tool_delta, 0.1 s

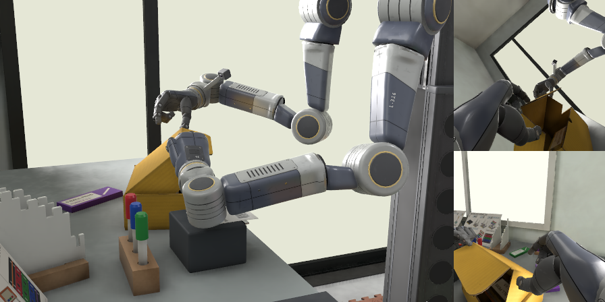R -135 270 1307, -6 63 -78, -79 -51 -35, 31, tips 16 16 125, 15 79 126, 6 44 75, -10 41 66, -21 39 60. L -77 297 1089, -26 45 86, 3 89 -46, 32, tips 14 -15 124, 14 -82 126, 6 -44 69, -10 -40 61, -22 -40 56. Base. Camera 444, 0 25 97, 100 0 0

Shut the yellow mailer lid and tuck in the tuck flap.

R522507483505490509501t499499500m500500500r500500500l500500500 L507505500495503496499t501500500i501502500m500500502r500500502l500501501 B500500500
